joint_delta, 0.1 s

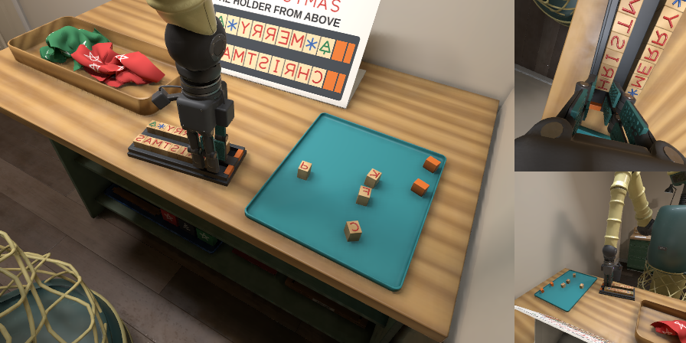R joints 139 -3 9 124 -15 -16 77, 591 -136 44, 0 -1 -100, 81 59 0, 23. Torso joints 613. Base. Camera 395 -594 523, 38 57 -73, 84 -54 1

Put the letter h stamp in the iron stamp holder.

R499502501500500498499494 B500500500
